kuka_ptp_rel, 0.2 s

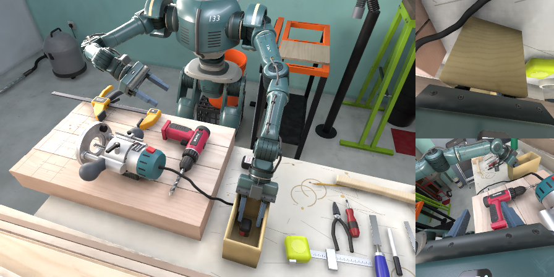R joints 75 36 -62 90 -62 61 -37, 508 -11 263, 1 88 -47, 99 -7 -12, 70. L joints 83 26 -101 25 102 -41 -1, 758 363 75, 61 -2 -79, 0 100 -3, 43. Torso joints 395. Camera 1179 374 803, -68 -22 -70, -30 95 -1

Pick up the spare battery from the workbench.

R: PTP_REL {A1 -0.01, A2 0.07, A3 0.03, A4 0.09, A5 0.01, A6 -0.01, A7 0.01}
L: PTP_REL {A1 0.10, A2 0.18, A3 -0.14, A4 0.40, A5 -0.14, A6 0.06, A7 0.32}
L: GRIP(50.6)
